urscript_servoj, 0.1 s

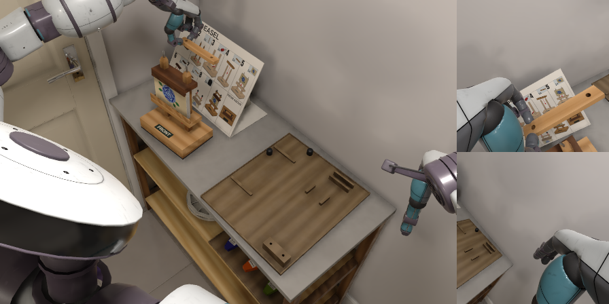R joints 9 110 12 127 81 -54 50, 576 -387 422, 0 0 -100, 100 0 0, 119, tips 21 -14 152, 30 130 154, 6 130 155. L joints 108 55 -82 84 81 -69 16, 827 369 378, -11 3 -99, -97 22 11, 8, tips 24 -37 133, 27 -76 136, 9 -55 79. Torso joints 521. Base. Camera -27 -307 1129, 55 34 -76, 52 -86 0
servoj([0.1641, 1.9272, 0.2097, 2.2144, 1.4128, -0.9437, 0.8721]) # right
rq_move(0) # right
set_thumb([0.021, -0.014, 0.152]) # right
set_index([0.030, 0.130, 0.154]) # right
set_middle([0.006, 0.130, 0.155]) # right
servoj([1.8847, 0.9643, -1.4327, 1.4574, 1.4162, -1.2100, 0.2878]) # left
rq_move(238) # left
set_thumb([0.024, -0.037, 0.133]) # left
set_index([0.027, -0.076, 0.136]) # left
set_middle([0.009, -0.055, 0.079]) # left
set_torso([0.521])
set_base([0.000, 0.000, 0.0000])

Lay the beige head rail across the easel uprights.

servoj([0.1648, 1.9284, 0.2107, 2.2136, 1.4143, -0.9445, 0.8714]) # right
servoj([1.9146, 0.9910, -1.4210, 1.3954, 1.4632, -1.2459, 0.2007]) # left
rq_move(255) # left
set_thumb([0.025, -0.045, 0.131]) # left
set_index([0.028, -0.066, 0.131]) # left
set_middle([0.009, -0.056, 0.079]) # left
set_base([0.000, 0.000, -0.0001])
